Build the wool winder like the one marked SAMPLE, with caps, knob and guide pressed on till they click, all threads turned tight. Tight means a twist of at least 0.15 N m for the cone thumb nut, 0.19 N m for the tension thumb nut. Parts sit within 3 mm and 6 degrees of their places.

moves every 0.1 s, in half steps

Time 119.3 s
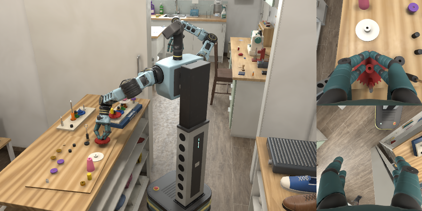C527 R530658809500600500426500432112t519434631i519566631m481566631r481434631e596639792 L410740607490585448402500519000t519507630i519494631m481485631r481518631e461654588

L486468539500512500500
L477460558500518500500e479512505
L468454581500526500500
L460456598500532500500
L455466611500536500500
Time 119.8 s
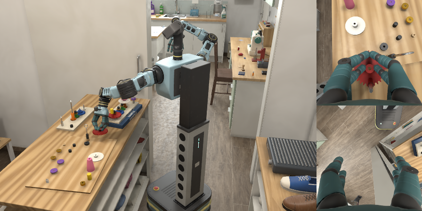C527 R531658809500600500426500432112t519434631i519566631m481566631r481434631e596639792 L404731622482585450406501535000t519507630i519494631m481485631r481518631e455656590

L453476617500536500500
L453482622502538501500
L453486622502538501500
L453486624502540501500
L454486623502540501500
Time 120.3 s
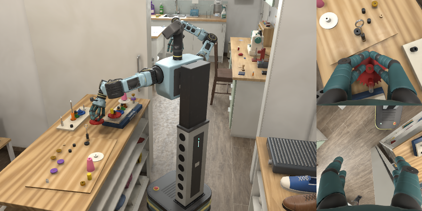C527 R530658809500600500427500432112t519434631i519566631m481566631r481434631e596639792 L393728647469585457419501559000t519507630i519494631m481485631r481518631e437660601

L453486624502540501500
L453486624502538501500
L451486623502538501500
L451486623502540501500
L454488623502540501500e449510582
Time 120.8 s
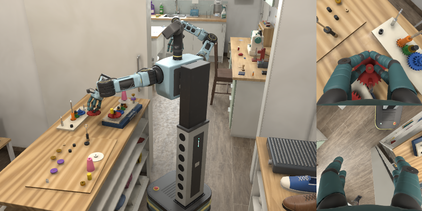C527 R530658809500600500427500432112t519434631i519566631m481566631r481434631e596639792 L382726674458585467439501579000t519507630i519494631m481485631r481518631e423665616

L454486623502540501500
L453486622500540503500
L453490622502540501500
L454500620502538501500
L456510614502536501500
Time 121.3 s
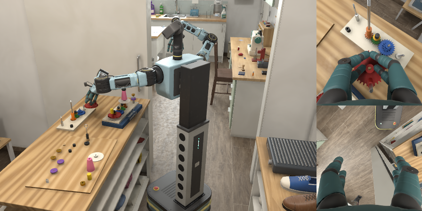C527 R531658809500600500427500432112t519434631i519566631m481566631r481434631e596639792 L372724700451585480463501593000t519507630i519494631m481485631r481518631e415667635

L462518599502532501500
L469524582502528501500
L477522558502522501500
L485518537
L491510518502508501500
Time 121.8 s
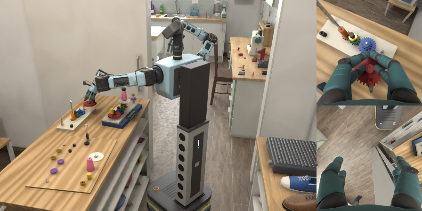C527 R531658809500600500427500432112t519434631i519566631m481566631r481434631e596639791 L366729715449585488478501598000t519507630i519494631m481485631r481518631e413669647

hold
hold
hold
hold
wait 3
L501498496
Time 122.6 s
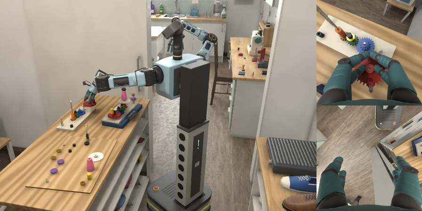C527 R531658809500600500426500432112t519434631i519566631m481566631r481434631e596639792 L366729715448585489479500598000t519507630i519494631m481485631r481518631e413669648

hold
hold
hold
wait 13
L495500504500496500500
L484500508500492500500
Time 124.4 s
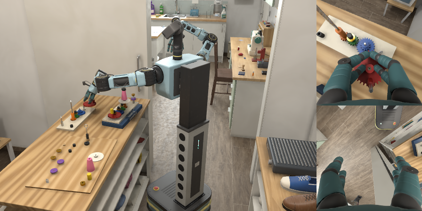C527 R531658809500600500426500432112t519434631i519566631m481566631r481434631e596639792 L365729715448585488478500598000t519507630i519494631m481485631r481518631e413670648

L471502516500486500500
L460504520500482500500
L455504524502480501500
L454506526500480503500
L456506522500482503500
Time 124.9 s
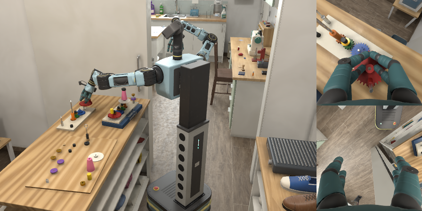C527 R530658809500600500427500432112t519434631i519566631m481566631r481434631e596639792 L356731720451585482466500594000t519507630i519494631m481485631r481518631e413671659

L464506518499484502500
L476506512
L488506506502494501500
L497508500
L501510498
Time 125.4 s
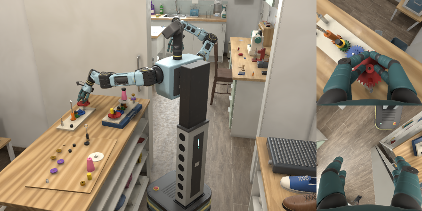C527 R531658809500600500427500432112t519434631i519566631m481566631r481434631e596639791 L352732722451585479460500592000t519507630i519494631m481485631r481518631e414672667

L501518498
L501526498
L501534498
L501540498
L501536498
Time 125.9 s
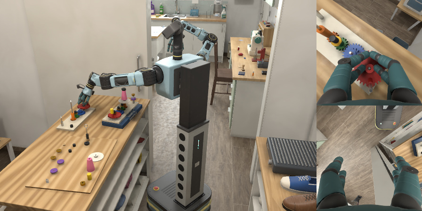C527 R531658809500600500427500432112t519434631i519566631m481566631r481434631e596639791 L352739722451585479460500592000t519507630i519494631m481484631r481518631e415675668

L503528500
L503514500
hold
hold
hold
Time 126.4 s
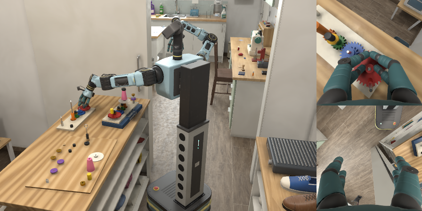C527 R531658809500600500427500432112t519434631i519566631m481566631r481434631e596639791 L352742722451585479460500592000t519507630i519494631m481484631r481518631e415676669

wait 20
Lt500499499i500503498
hold
Lt500498499
Li500503499r500495499
hold
hold
hold
hold
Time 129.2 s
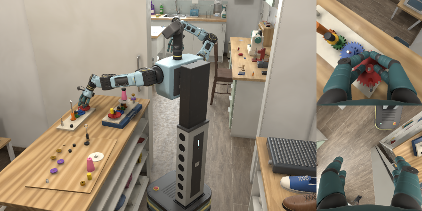C527 R531658809500600500426500432112t519434631i519566631m481566631r481434631e596639792 L352742722451585479460500592000t519507630i519494630m481484631r481518631e415676669

hold
hold
hold
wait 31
Lt500499500i500502499m500506499
L501500498500502500500t500507501i500493500m500499499r500502499
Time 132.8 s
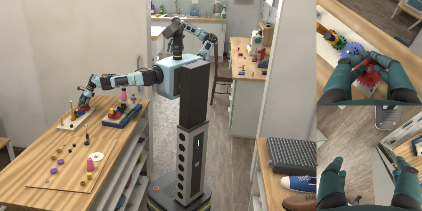C527 R531658809500600500426500432112t519434631i519566631m481566631r481434631e596639792 L352742722451585479460500592000t519507630i519494630m481484631r481518631e415676669

Lt500519501i500480501m500488500r500511500
L501498498500500500500t500525501i500473501m500483500r500515500
L501492498t500520500m500482500r500514500
L502482497m500486500r500510500
L502468497m500494500r500505500
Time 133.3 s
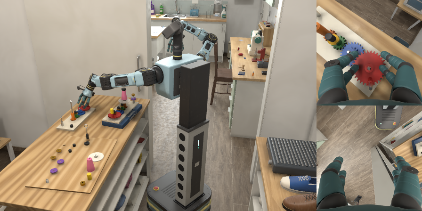C527 R531658809500600500426500432112t519434631i519566631m481566631r481434631e596639791 L352740722451585479460500592049t519533631i519468631m481465631r481533631e415676669

L502454497m500499500r500502500
L504440488
L508434479
L515436456500498500500m500501500
L523442432
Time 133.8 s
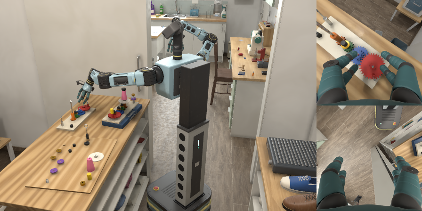C527 R531658809500600500427500432112t519434631i519566631m481566631r481434631e596639791 L353730720451585479460500592051t519534631i519466631m481465631r481534631e413671662

L530454408500496500500
L535468389
L536486377498496499500
L533498371498496499500
L530508368498494499500
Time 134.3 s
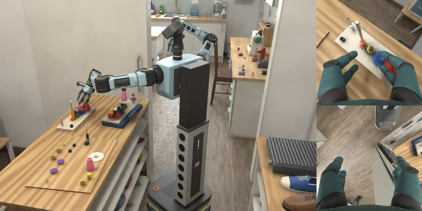C527 R531658809500600500426500432112t519434631i519566631m481566631r481434631e596639792 L360724695451584478458499591051t519534631i519466631m481466631r481534631e414668639

L526512367
L521512367498494499500
L518512364
L513512365498496499500
L510512366500496497500
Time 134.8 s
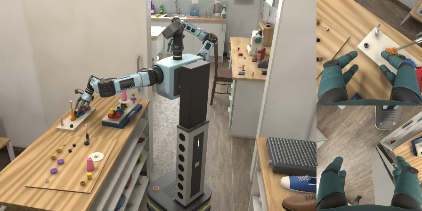C527 R531658809500600500426500432112t519434631i519566631m481566631r481434631e596639792 L364726667452584477456500590051t519534631i519466631m481466631r481534631e424665616

L503512368500494497500
L499512367e562484429
L493512368500496500500e562486436
L489510367499496502500e559490447
L483510368499496502500
